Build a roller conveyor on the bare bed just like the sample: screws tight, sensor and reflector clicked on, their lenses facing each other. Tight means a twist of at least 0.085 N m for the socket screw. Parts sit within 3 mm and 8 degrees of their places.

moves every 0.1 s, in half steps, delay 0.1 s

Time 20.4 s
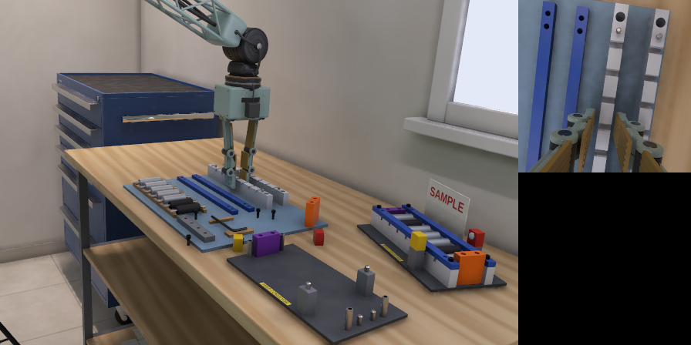C516 R488598572500600500583500555028e406473499

hold
R502500500500500500479
hold
hold
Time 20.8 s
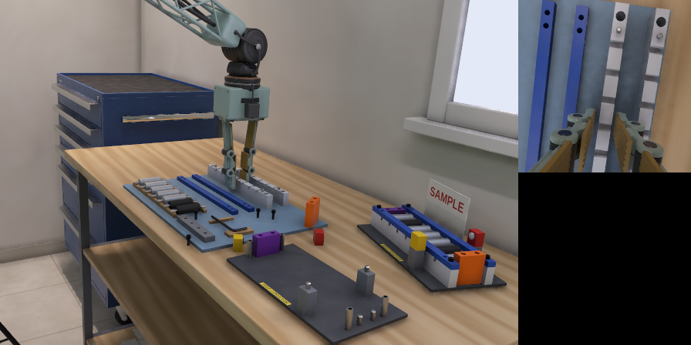C516 R488599572500600500583500555028e406472499

hold
hold
hold
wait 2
R500480500
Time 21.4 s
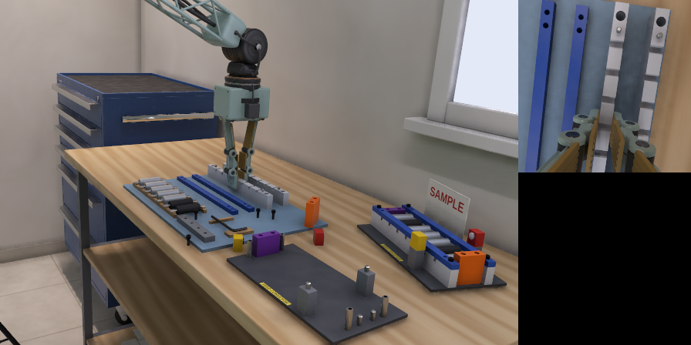C516 R488599572500600500583500555015e406472499

R501462496
R507452479
R515462454
R529474423
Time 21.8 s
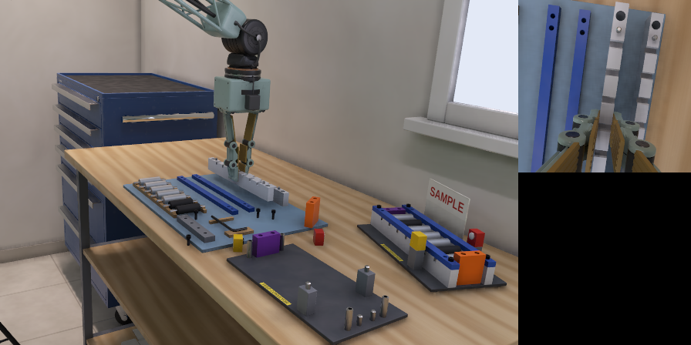C516 R489592571501600500583499556015e406465498

R540480395
R546486377
R547486374
R547484374
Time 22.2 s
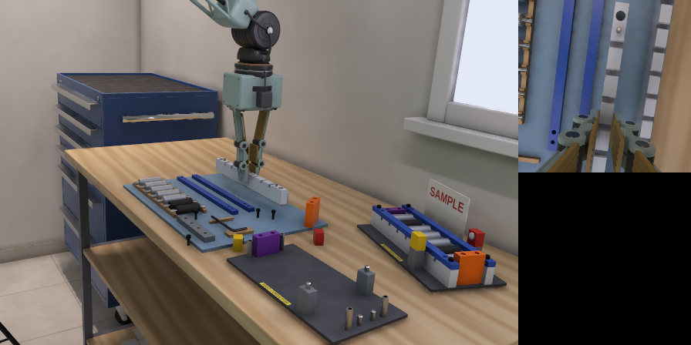C516 R498588547500600501583499556015e414448483

R547486374
R548486372
R548486372
R547486374
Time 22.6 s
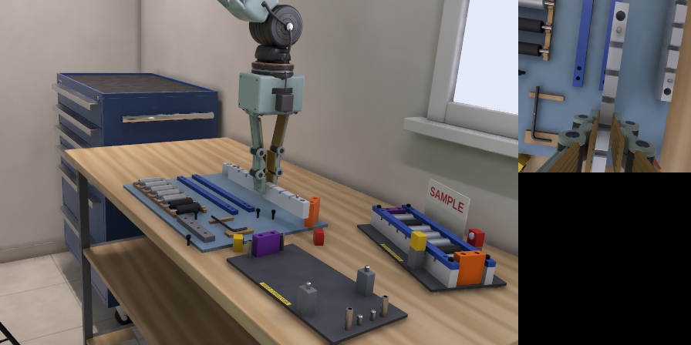C516 R508585521500600501583499556015e421440467

R547486374
R548488372
R548484372
R547484374
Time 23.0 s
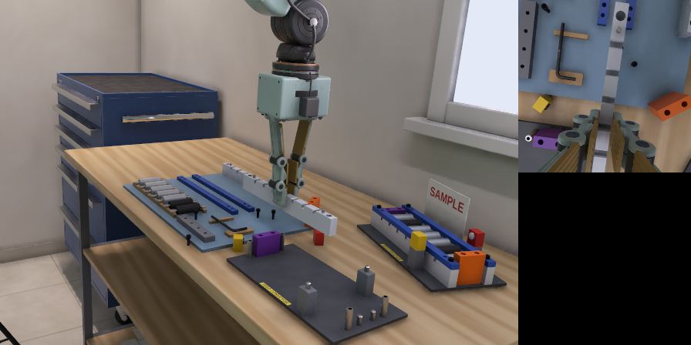C516 R517583497500600501583500556015e425436455

R547488374
R547492376
R545496383
R535514406
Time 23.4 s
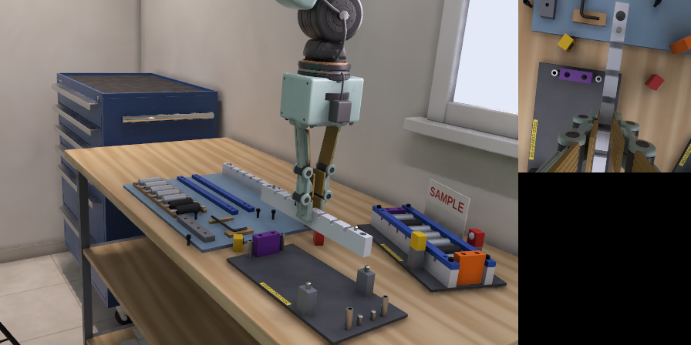C516 R528580467500600501583500556015e432435435

R525534430
R513540462
R506532485
R500518500
